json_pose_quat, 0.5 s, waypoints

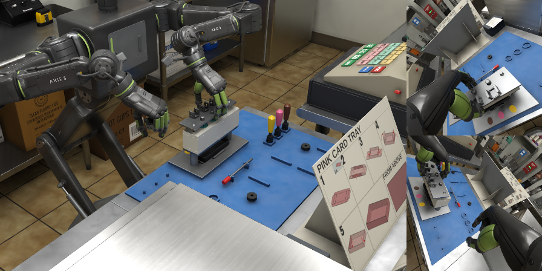R 429 -250 220, 0 0 -100, 82 57 0, 15, tips 15 26 124, 15 68 125, 6 44 74, -10 40 66, -22 39 60. L 419 4 166, -1 1 -100, -100 1 1, 52, tips 14 -13 124, 23 -79 125, 6 -80 125, -10 -43 56, -22 -42 51. Base. Camera 1179 -1021 908, -51 67 -55, 79 61 0
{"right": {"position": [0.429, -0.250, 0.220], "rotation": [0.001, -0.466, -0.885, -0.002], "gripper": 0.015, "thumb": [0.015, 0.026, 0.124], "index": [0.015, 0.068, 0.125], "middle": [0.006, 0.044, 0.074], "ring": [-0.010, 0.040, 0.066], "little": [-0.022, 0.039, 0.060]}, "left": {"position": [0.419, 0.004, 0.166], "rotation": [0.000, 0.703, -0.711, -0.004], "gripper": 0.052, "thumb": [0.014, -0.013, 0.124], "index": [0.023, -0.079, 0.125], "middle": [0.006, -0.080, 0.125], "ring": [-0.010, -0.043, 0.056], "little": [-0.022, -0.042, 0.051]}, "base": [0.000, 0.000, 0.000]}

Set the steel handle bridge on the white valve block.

{"right": {"middle": [0.007, 0.044, 0.074], "ring": [-0.010, 0.041, 0.065], "little": [-0.021, 0.040, 0.059]}, "left": {"position": [0.419, 0.004, 0.159], "rotation": [0.000, 0.706, -0.708, 0.001], "gripper": 0.037, "thumb": [0.017, -0.046, 0.116], "index": [0.022, -0.062, 0.122], "middle": [0.006, -0.064, 0.121]}, "base": [0.000, -0.001, -0.001]}
